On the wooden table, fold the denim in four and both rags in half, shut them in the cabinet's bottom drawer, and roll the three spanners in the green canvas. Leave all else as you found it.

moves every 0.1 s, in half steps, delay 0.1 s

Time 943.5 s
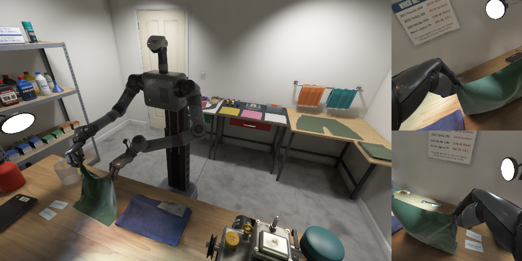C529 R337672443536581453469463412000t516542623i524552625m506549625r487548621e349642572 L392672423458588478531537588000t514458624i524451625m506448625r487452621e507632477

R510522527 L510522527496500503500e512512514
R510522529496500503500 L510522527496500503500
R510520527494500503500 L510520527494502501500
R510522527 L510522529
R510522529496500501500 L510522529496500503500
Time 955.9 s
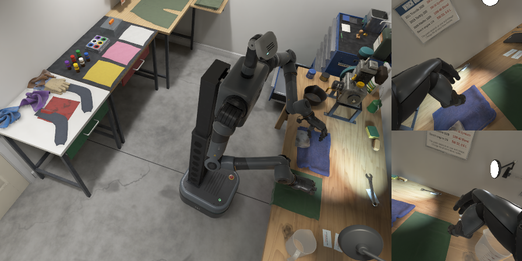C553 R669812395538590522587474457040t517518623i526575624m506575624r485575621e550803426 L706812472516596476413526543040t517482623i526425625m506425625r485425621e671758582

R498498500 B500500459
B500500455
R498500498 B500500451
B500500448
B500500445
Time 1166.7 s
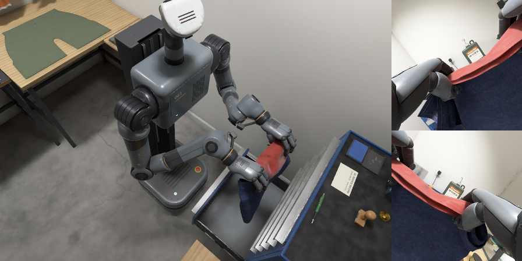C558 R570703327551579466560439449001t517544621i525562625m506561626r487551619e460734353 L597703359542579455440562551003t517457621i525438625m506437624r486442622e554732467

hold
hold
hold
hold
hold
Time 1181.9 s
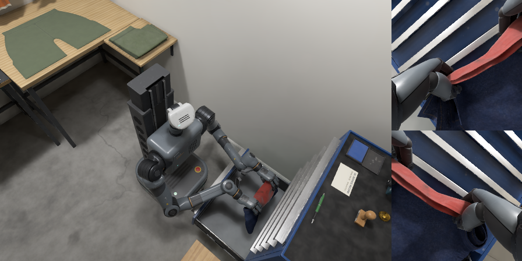C558 R610850341556574463557433453001t517544621i525562625m506561626r487551619e485845341 L637850373547574452443567547003t517457621i525438625m506437624r486442622e551850480

R507508496 L506508499
R505508497497500499500 L505510497
R504508498 L505508497
R505508497 L505508497
R505508497 L505508497499500498500
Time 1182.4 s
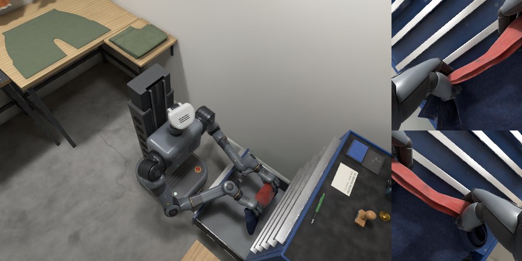C558 R611853340556573462557432453001t517544621i525562625m506561626r487551619e486845341 L639853372548573451443568547003t517457621i525437625m506437624r486442622e551850478

R505508497 L506508499
R505508497499500498500 L506508499
R505508497 L505508497
R505508497 L505508497
R505506497 L506508499499500498500
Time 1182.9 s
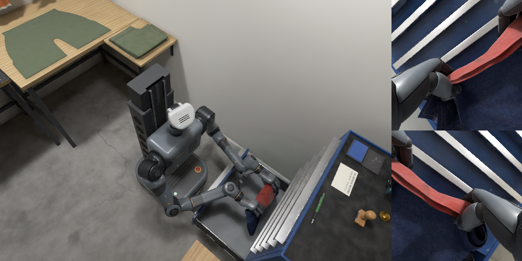C558 R613855339557573461556432454001t517544621i525562625m506562626r487551619e487845342 L640856372548573451444568546003t517457621i525437625m506437624r486442622e550851476

R505506497 L506508499
R505508497499500498500 L505508497
R505508497 L507508496
R505508497 L508508498
R507508496 L506508499499500498500
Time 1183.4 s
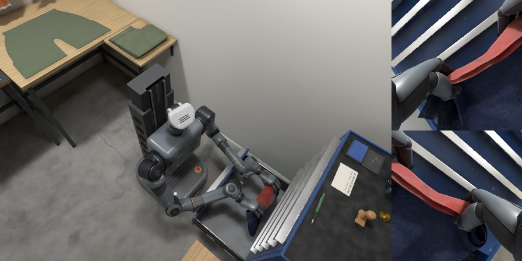C558 R615857338557572461556431454001t517544621i525562625m506562626r487551619e488844342 L642858371549572451444569546003t517457621i525437625m506437624r486442622e550852474

R505508497 L505508497
R505508497499500498500 L505508497
R505508497 L505508497
R505508497 L504508498
R504510498 L504508498497500499500
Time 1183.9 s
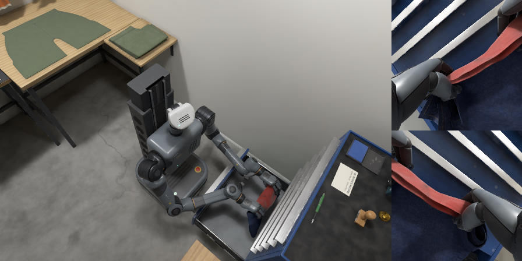C558 R617860337558572461555430454001t517544621i525562625m506562626r487551619e490844342 L644860370549572451445569546003t517457621i525437625m506437624r486442622e549853471

R504508498 L505510497
R503508496 L505510497
R503508496 L503508496
R503510496 L503508496
R504508495499500498500 L504508498
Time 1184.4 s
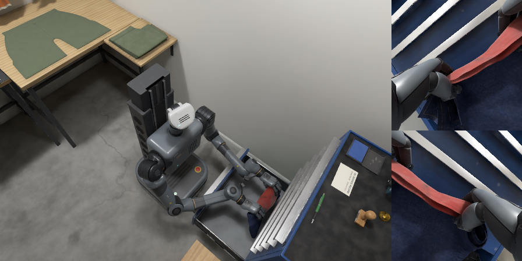C558 R618863337558572461556430454001t517544621i525562625m506562626r487551619e490844342 L645863369549571450445570545003t517457621i525437625m506437624r486442622e548854468

R505508497 L504510498
R504508498 L504510498
R503510496 L503508496
R503510496 L504510495
R503508496 L505510497499500498500
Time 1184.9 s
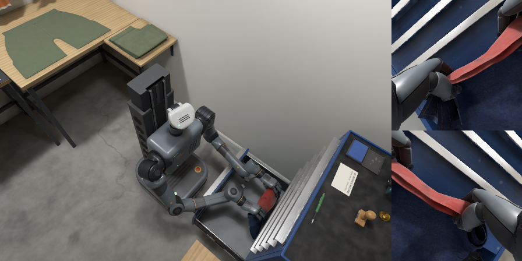C558 R619866336558571461555430455001t517544621i525562625m506562626r487551619e491843342 L646866368549571450445570545003t517457621i525437625m506437624r486442622e547854466

R503510496 L504508498
R503510496499500498500 L504508498
R504508495 L504510498
R504508495 L504510498
R504508498 L505508497
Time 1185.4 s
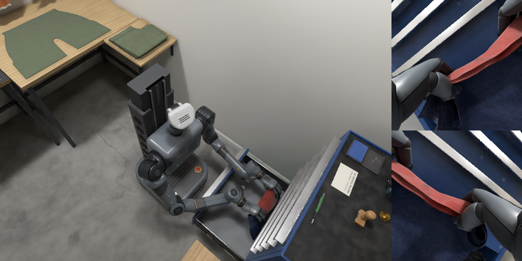C558 R620868335559571461555430455001t517544621i525562625m506562626r487551619e493843343 L647869368550570449445571545003t517457621i525437625m506437624r486442622e546855463

R503510496 L505508497
R503508496 L504510498
R504508498 L502510499
R500510500 L500510500
R498510501 L498510501
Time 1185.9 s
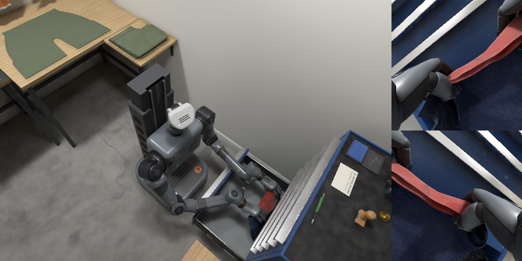C558 R621871334559571461555430455001t517544621i525562625m506562626r487551619e494842343 L648871367550570449445571545003t517457621i525437625m506437624r486442622e546855460

R498510501 L498510501
R498510501 L498510501
R498510501 L498510501
R498510501 L498510501
R498510501501500502500 L498510501501500502500
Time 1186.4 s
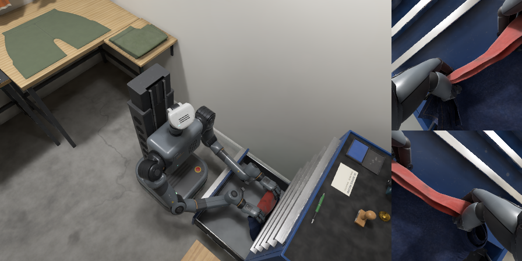C558 R621874334559571461555430455001t517544621i525562625m506562626r487551619e494842344 L648874367550570449445571545003t517457621i525437625m506437624r486442622e544856459

R498510501 L498510501
R498510501 L499510503
R498510501 L499510503502500499500
R496508502501500502500 L496510502503500501500
R496508502 L496508502
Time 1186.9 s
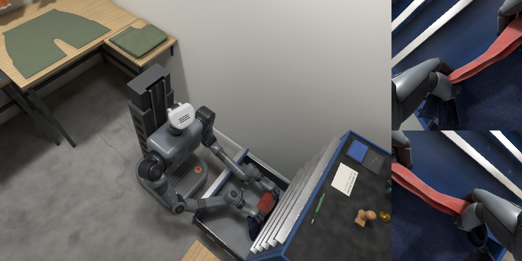C558 R620877334558572461555430455001t517544621i525562625m506562626r487551619e494843344 L647878367549571450445570545003t517457621i525437625m506437624r486442622e543856458

R494508501501500502500 L495508503501500502500
R494510501504500503500 L495508503502500504500
R494508501e498498496 L495508503504500503500
R495508503501500502500e500498496 L496508502504500503500
R495508503502500504500 L496508502
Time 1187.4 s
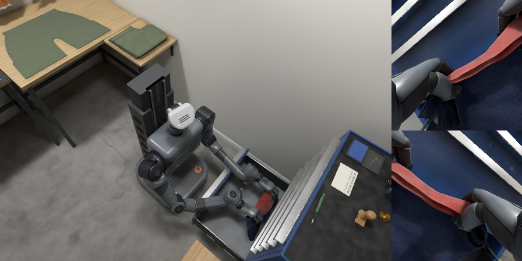C558 R619880335556574463557433453001t517544621i525562625m506562626r487551619e493843344 L646880368547573452443568547003t517457621i525437625m506437624r486442622e543856459

R496510502 L495508503501500502500
R496508500501500502500 L495508503502500504500
R494508501502500504500 L494508501
R494508501 L494510501503500501500
R495508503503500501500 L495510503504500503500
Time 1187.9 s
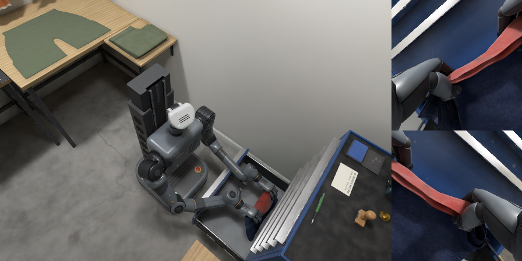C558 R618883336554576464559435452001t517544621i525562625m506562626r487551619e493843345 L644883368546575453441565548003t517457621i525437625m506437624r486442622e543856460

R495510503504500503500 L496508502
R495508503 L496508502502500504500
R494508501502500504500 L493510504
R494508501502500504500 L493510504504500503500
R494508501502500504500 L490514503505500504500
